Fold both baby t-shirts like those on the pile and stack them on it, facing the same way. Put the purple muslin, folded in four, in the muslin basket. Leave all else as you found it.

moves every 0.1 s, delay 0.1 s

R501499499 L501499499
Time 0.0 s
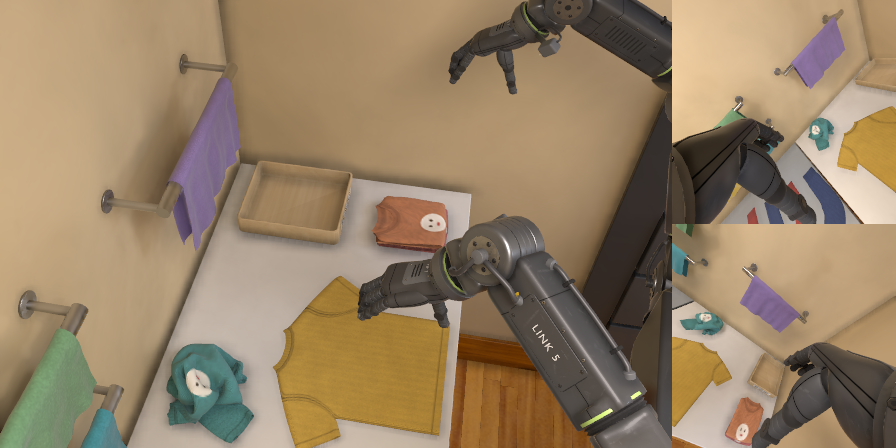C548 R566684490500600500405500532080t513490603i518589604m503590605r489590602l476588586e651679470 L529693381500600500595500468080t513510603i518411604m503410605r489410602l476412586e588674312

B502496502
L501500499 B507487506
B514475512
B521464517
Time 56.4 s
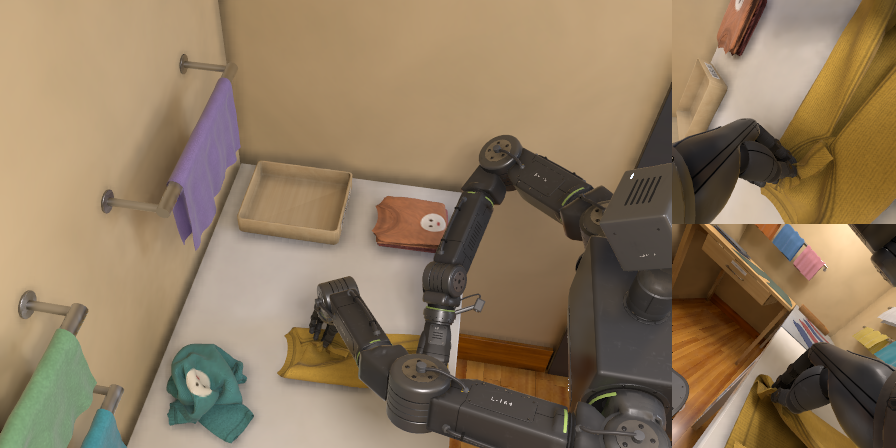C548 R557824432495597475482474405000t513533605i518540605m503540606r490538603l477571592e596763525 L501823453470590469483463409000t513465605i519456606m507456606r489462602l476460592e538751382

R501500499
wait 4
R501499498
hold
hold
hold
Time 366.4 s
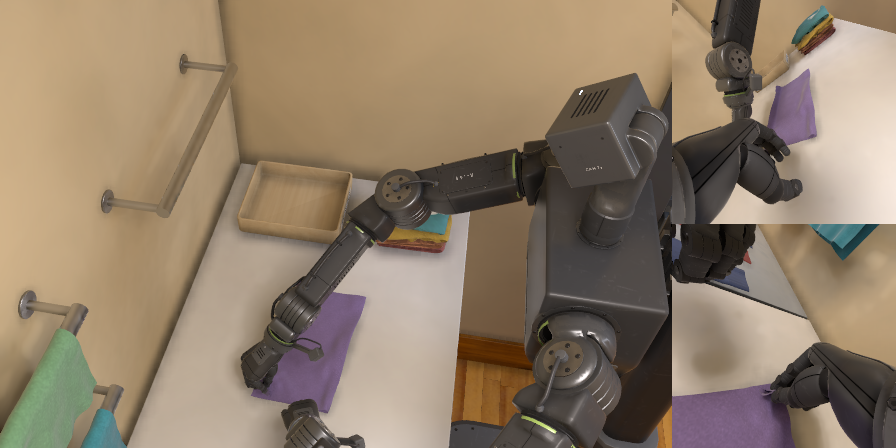C548 R469826426500600500416500445000t512534606i520541605m504542607r489539602l477540592e539749484 L494811396499600505523505403032t512483604i517439605m504438605r490438602l477437592e543743317

hold
R501500501
Rt502519493i497492496m500493496
R501500501t501509496i498499499m500500498r500506501l499505501
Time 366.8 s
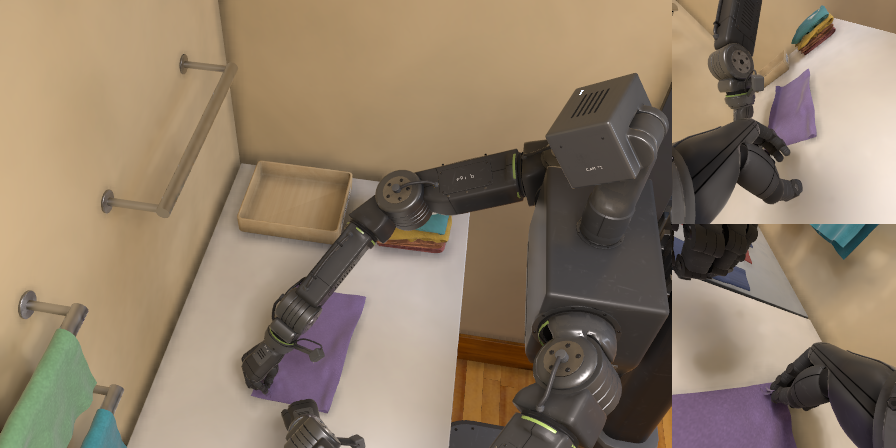C548 R469826426500600500416500445000t512534605i519541605m503542607r489539602l477540592e539749484 L494811396499600505523505403032t512483604i517439605m504438605r490438602l477437592e543743317

R500500500t501496499i499509501m500509499r499512501l499513501
R499500500t501489499i500512500m501508497r500515500l500514500
R498500499t501488499i500514500m500512499
R498500499500500501500t500492500i500507499m500508500r501506500
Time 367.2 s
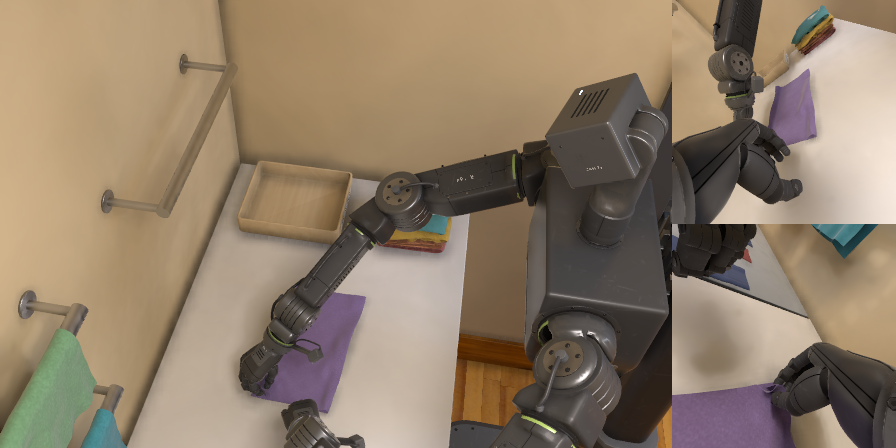C548 R468827426500600500416500445013t512526604i518553606m503551604r489553602l476554592e539750483 L494811396499600505523505403032t512483604i517439605m504438605r490438602l477437592e543743317

R497499498m500504501l501504499
R496499497i500499500
R494499497499500502500r500501500
R492499496
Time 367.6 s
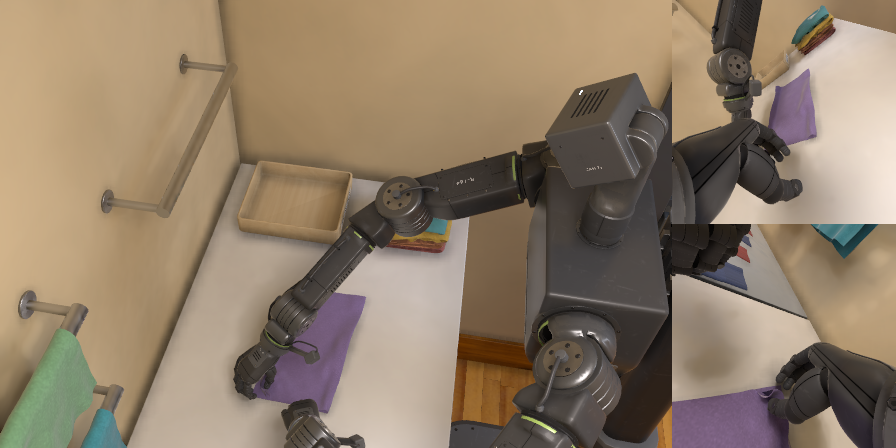C548 R466827425499600500416499445020t512523604i518555605m503555605r489555602l477558591e539750480 L494811396499600505523505403032t512483604i517439605m504438605r490438602l477437592e543743317

R491498494499500502500e504509483
R491498494499500502500e504510481
R492498495499500502500e504508481
R494499497499500502500e504506484
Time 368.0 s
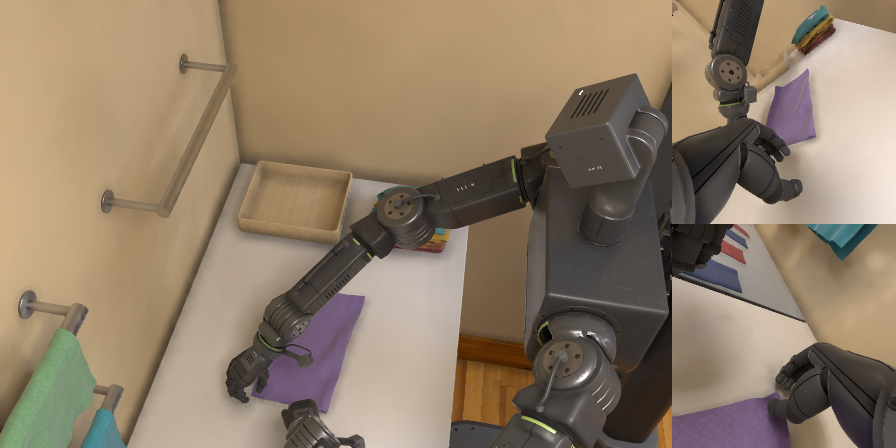C548 R462826423497600498417497445020t512523604i518555605m503555605r489556602l477558591e540753475 L494811396499600505523505403032t512483604i517439605m504438605r490438602l477437592e543743317

R497497497499499502500e503504490
R500493499499497502500
R502487500499495502500
R504482502499494502500
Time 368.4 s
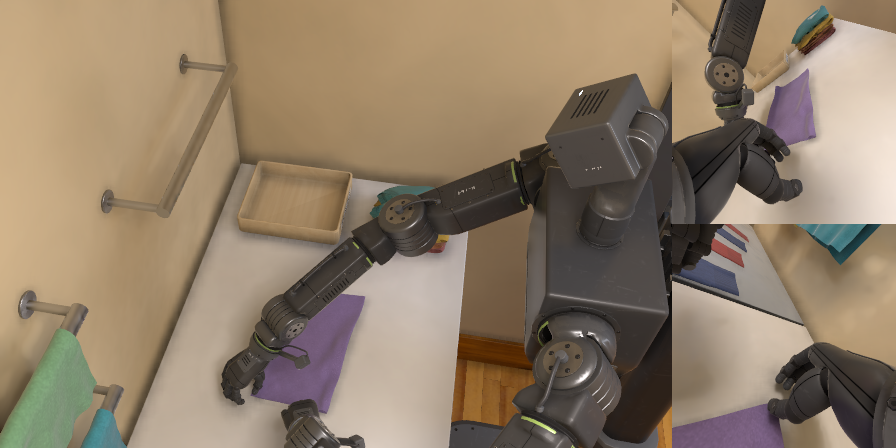C548 R461825422495600497418495442020t512523604i518555605m503555605r489556602l477558591e540754474 L494811396499600505523505403032t512483604i517439605m504438605r490438602l477437592e543743317

R505479502499493501500
R507480502499491501500
R508482502499490501500
R511485504500490500500
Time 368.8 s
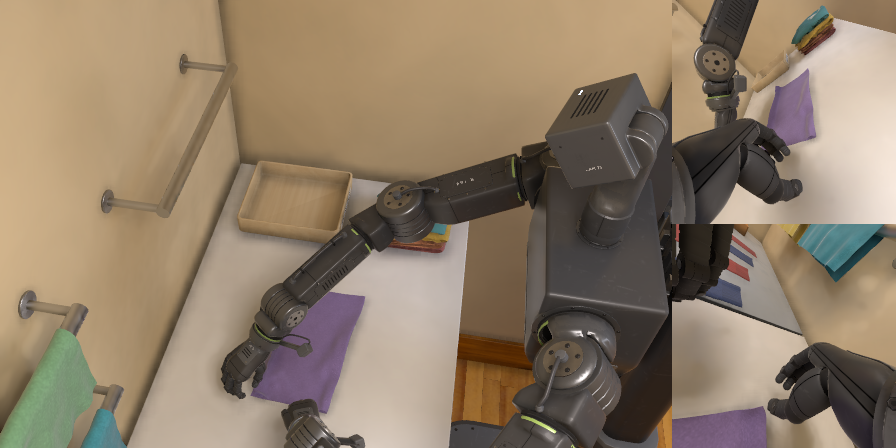C548 R462818422494600496425493435020t512523604i518555605m503555605r489556602l477558591e539751481 L494811396499600505523505403032t512483604i517439605m504438605r490438602l477437592e543743317

R515486505500489500500
R518488505500489500500
R521489506500489500500
R523491507500489499500
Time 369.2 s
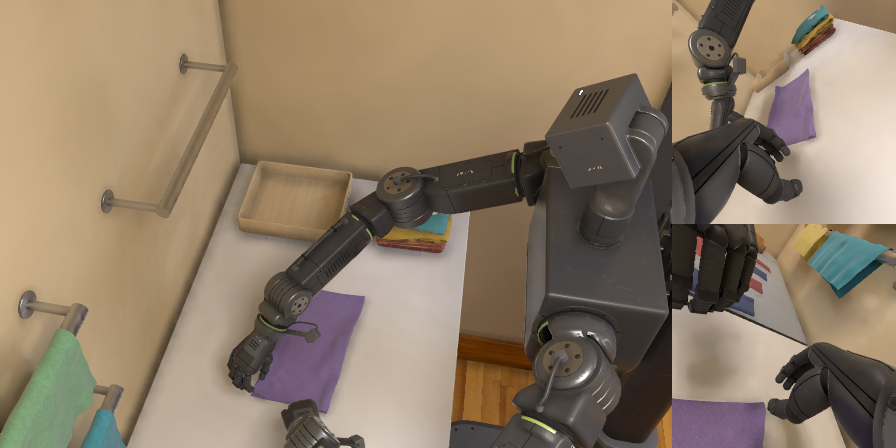C548 R468814424494600495434493425020t512523604i518555605m503555605r489556602l477558591e540750489 L494811396499600505523505403032t512483604i517439605m504438605r490438602l477437592e543743317

R521493507499490499500
R514496505
R508498502
hold
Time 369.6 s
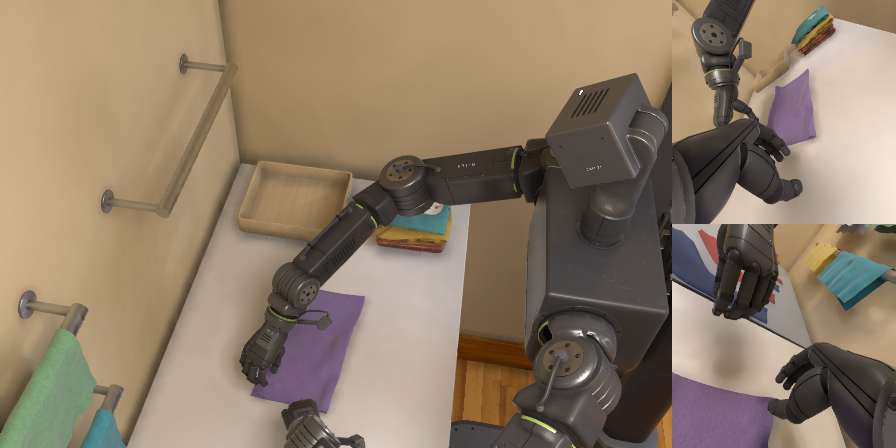C548 R473813425495600494441493420020t512523604i518555605m503555605r489556602l477558591e541750495 L494811396499600505523505403032t512483604i517439605m504438605r490438602l477437592e543743317

hold
R501499501
R501499501501499500500t500496500i500505500m500505500r500504500l500504500 L501499505t500499500i500501500m500501500
R501501502501497500500t500495500r500505500l500505500 L501500513499503500500
R500502502501495500500 L501501521499505500500
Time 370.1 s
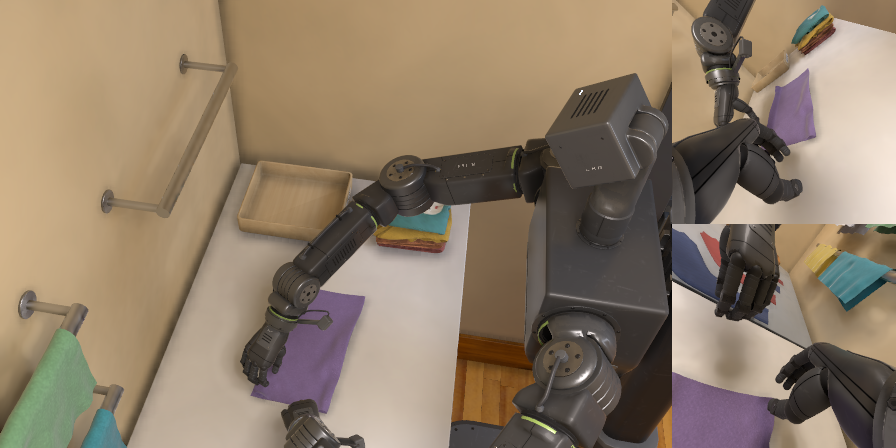C548 R473813425496600495441493419024t512521604i518558605m503558605r489558602l477560591e541750495 L494811396499600505523505403031t512483604i517439605m504439605r490438602l477437592e542744318

R500504503501494499500m500502500 L501502527499507501500
R499505504502493499500 L501503531498508501500
R500507504502492498500 L501505532498509500500
R500508504502491498500 L502506532498510500500
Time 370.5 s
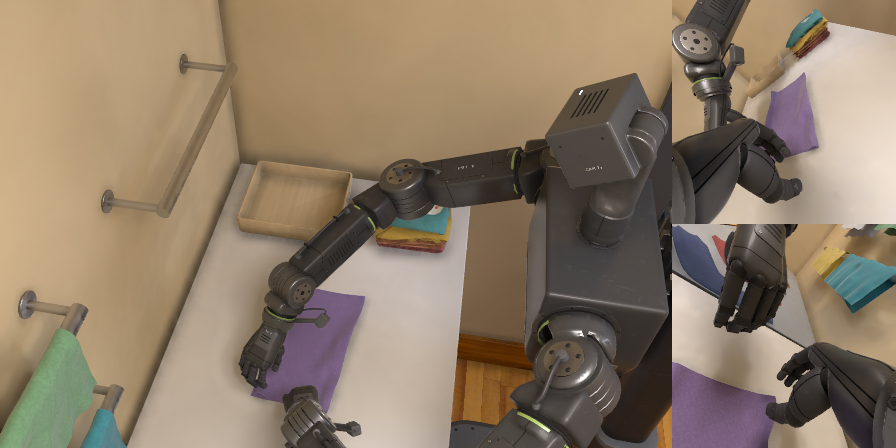C548 R472814426497600496448495415030t512518604i518560605m503561605r489561602l477563591e541751492 L494812406499600503514503401030t512482604i517440605m504439605r490438602l477437592e536747325

R500508503502491499500 L502508530499510500500
R500508503502492499500 L502509527499509501500
R500509502502493500500 L502511524499507500500
R501510502502494499500 L503513520499505500500e490507522
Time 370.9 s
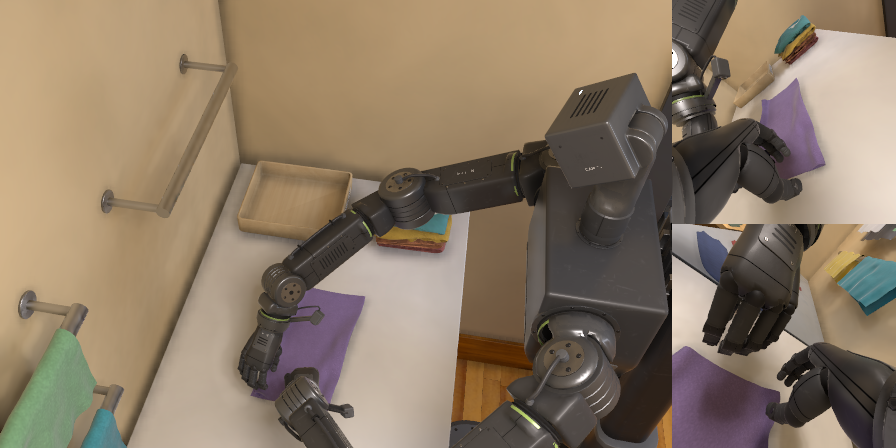C548 R472818427499600499457498410030t512518604i518560605m503561605r489561602l477563591e541753487 L494815416500600502502502400030t512482604i517440605m504439605r490438602l477437592e531751334

R501510502501495500500 L503514517499504500500
R501509502501495500500 L502514514499503501500
R502509502501496500500 L502514512499503501500
R502507501501497500500 L502512508499503501500
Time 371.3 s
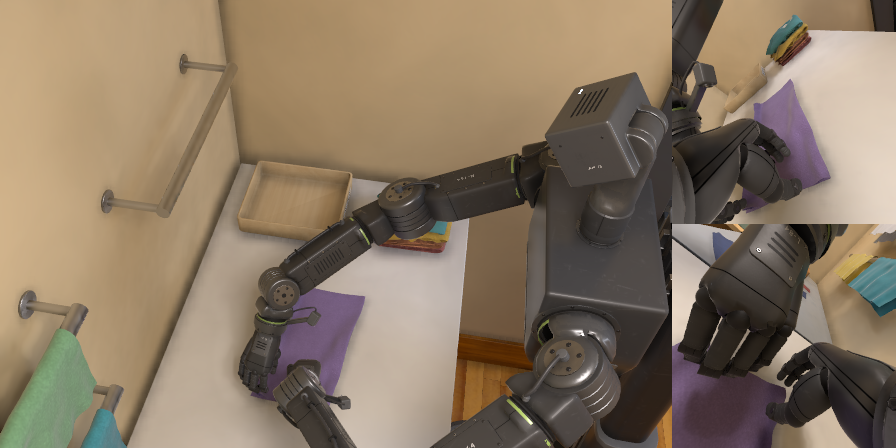C548 R471821428500600500463500407030t512518604i518560605m503561605r489561602l477563591e541754482 L494821421500600500497500400030t512482604i517440605m504439605r490438602l477437592e529753340

hold
L502502502
R502499501
L501499501
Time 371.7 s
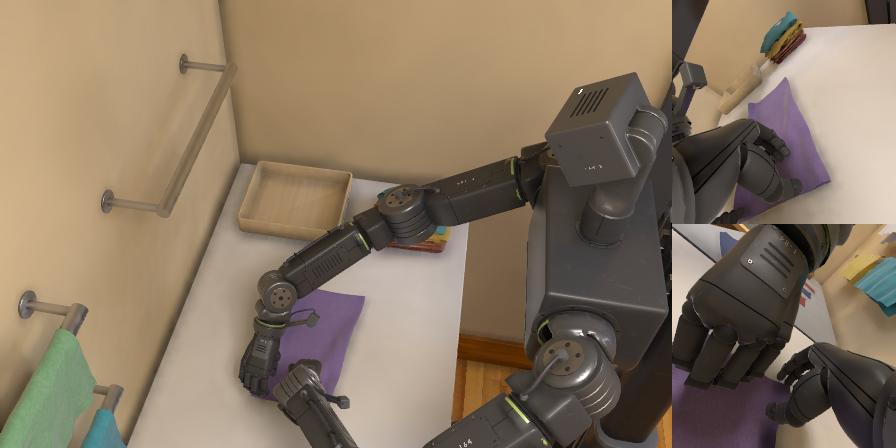C548 R471823428500600501465501406030t512518604i518560605m503561605r489561602l477563591e541755480 L494823423500600500495500400030t512482604i517440605m504439605r490438602l477437592e529754341

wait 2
R502501501 L501501501
R502503501 L501503501
R502505501 L501505500
R502505500499500500500 L501506500
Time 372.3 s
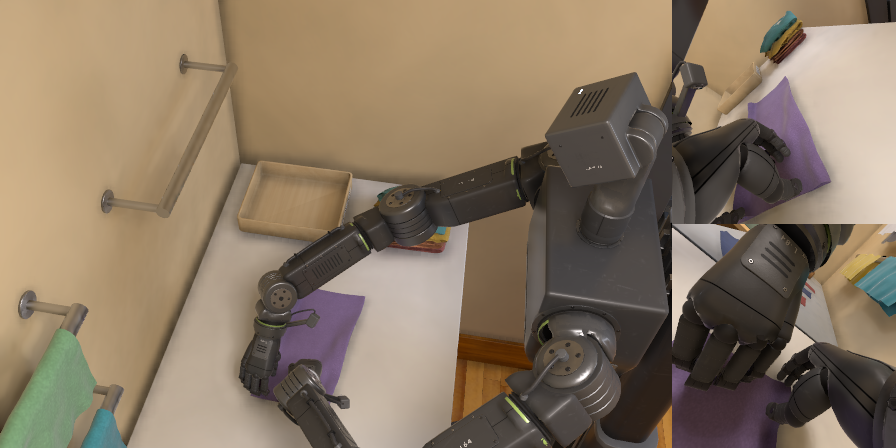C548 R471824428500600501465501406030t512518604i518560605m503561605r489561602l477563591e541755479 L494824423500600500495500400030t512482604i517440605m504439605r490438602l477437592e529755342

R502506500 L501507500
R502506501 L501507501
R502506501 L501507501
R502506500 L501506501
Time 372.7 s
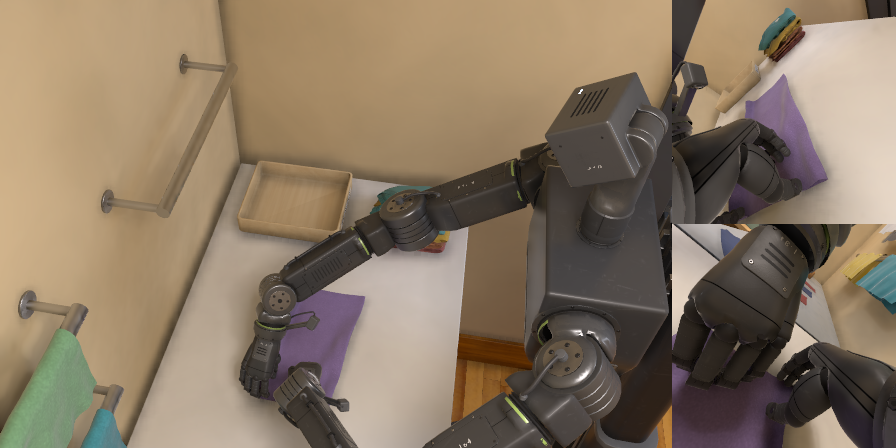C548 R471827428500600500465500406030t512518604i518560605m503561605r489561602l477563591e541756476 L494827423500600500495500400030t512482604i517440605m504439605r490438602l477437592e529756342

R502505501 L501505500
R502504501 L501503500
L501502500
R503501501i500501500
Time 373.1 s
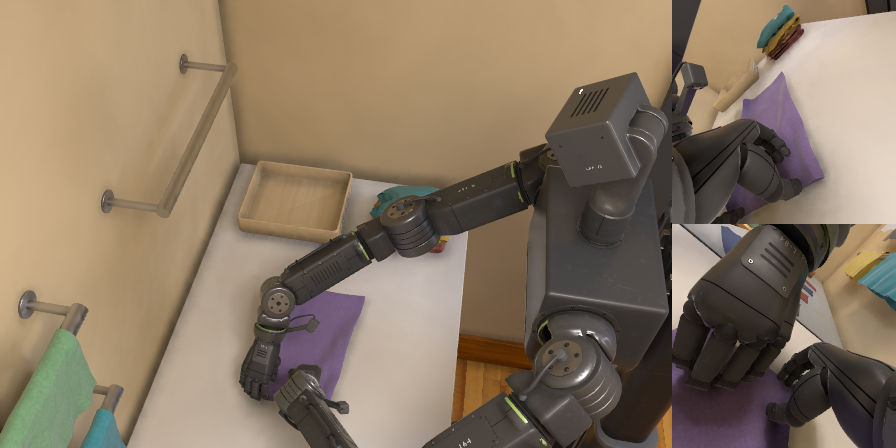C548 R471828428500600499465500406029t512518604i518560605m503560605r489561602l477563591e542756473 L494828423500600500495500400030t512482604i517440605m504439605r490438602l477437592e530757343

Lt501500500
hold
Rt501500500
Ri499502500m500501501
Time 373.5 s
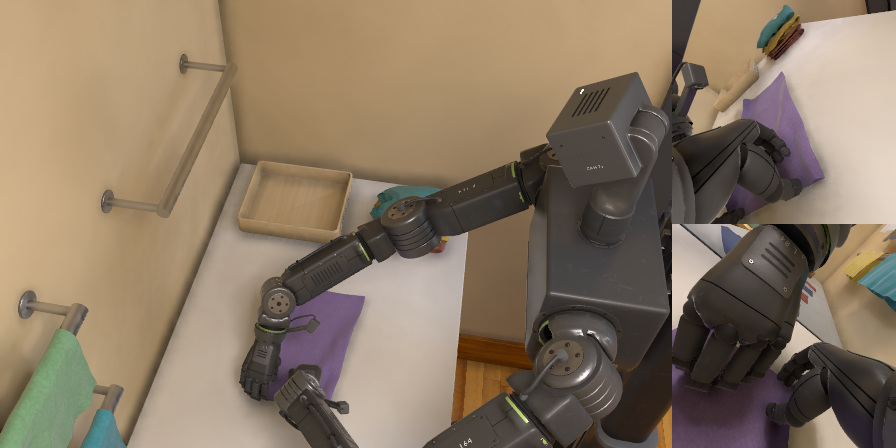C548 R471828428500600499465499406030t513518604i517561605m503560605r489561602l477563591e542756473 L494828423499600500495500400030t512482604i517440605m504439605r490438602l477437592e530757343

hold
Rt500504500i500496500m500497500r500495500l500495500 Lt500496500i501503500m500504500r500505500l500503500
Rt500505500i500496500m500496500l500494500 Li500504500m500505500l500504500
Ri500496500m500496500r500494500 Lt500495500m500505500r500505500l500504500
Rt500504500i500496500m500496501r500494500l500495500 Lt500496500i500504500m500505500r500505500l500505500
Rt500504500i500496500m500496501r500494500l500495500 Lt500496500i500504500m500505500r500505500l500505500
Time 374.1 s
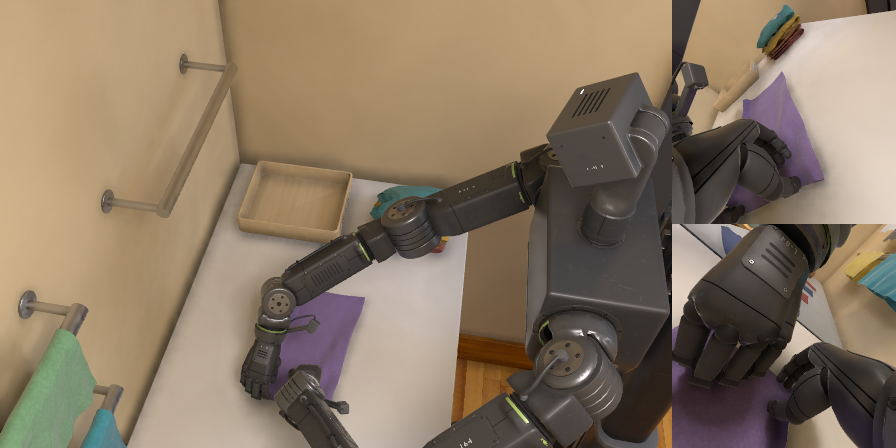C548 R471828428500600500465500406021t512522604i517556605m503556605r489554602l477556591e542756473 L494828423499600500495500400021t512479604i517444605m504445605r490445602l477442592e529757343

R502501502t500504500i500496500m500496500r500494500 Lt500495500i500504500m500505500r500505500l500506500
Rt500505500i500495500m500495500r500494500l500496500 Li500504500m500505500r500505500l500506500
Rt500505500i500495500m500496500r500494500l500496500 Lt500495500i500504500m500505500r500505500l500506500
Rt500506500i500494500m500496501r500494500l500496500 Lt500495500i500504500m500505500r500506500l500506500
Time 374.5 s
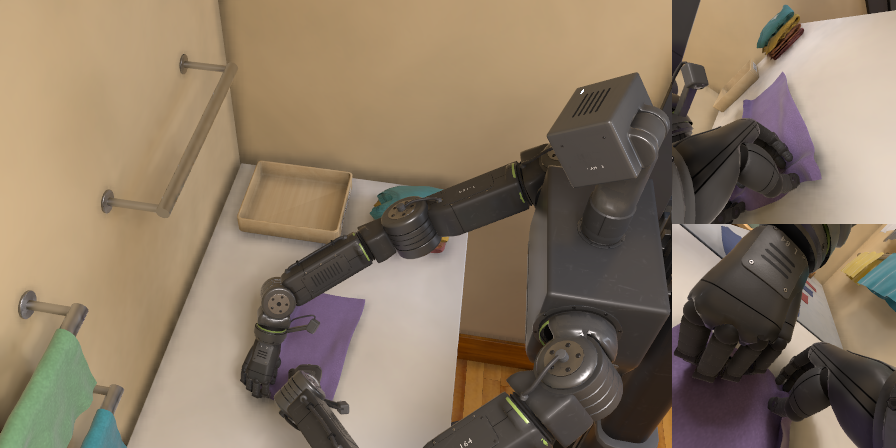C548 R471828428500600499465500406013t513525605i517552606m503550605r489547603l477551591e542756473 L494828423499600500495500400012t512475605i517449605m504450605r490451602l476449592e529757343

Rt500507499i500494499m500496500r500494499l500496500 Lt501495500i500504500m500505500r500506500l500506500
Rt500508499i500493499m500495500r500494499l500496500 Lt501494500i500504501m500506500r500506500l501506500
Rt499507499i500493499m500495500r500495500l500496500 Lt500494500i500504501m500506500r500506500l501506499
Ri500494500m500495500l500496500 Lt500493500i500506500m500506500r500506499l501505499
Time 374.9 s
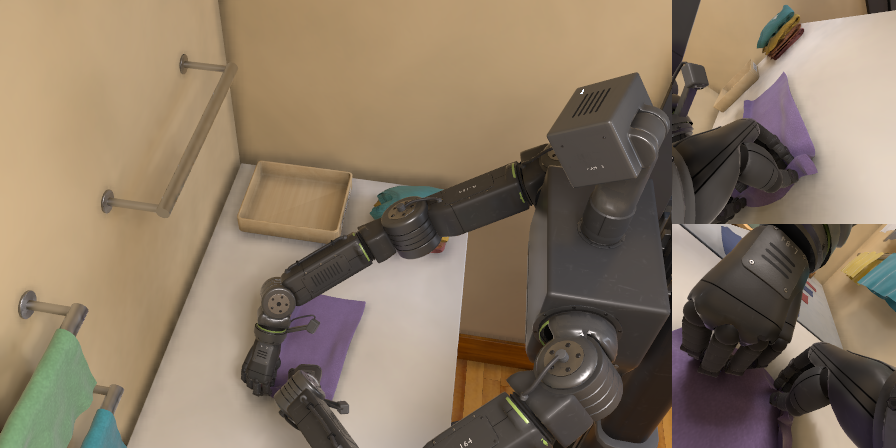C548 R471828428500600499465500406001t513532605i517546605m503545605r489539602l477546591e542756473 L494828423499600500495500400003t512471605i517453606m503456606r490458603l477457592e529757343

Rt500505500i500495499m500496500l500495500 Lt500492499i500508498m500506499
Rt500506500i500493498m500495500l500495500 Lt501492499i500506498m500503499
Rt500507499m500495500 Lt501489497i500506498m500504498r500501500
Rt500507497m500498499 Lt502483494i499507497m501505497
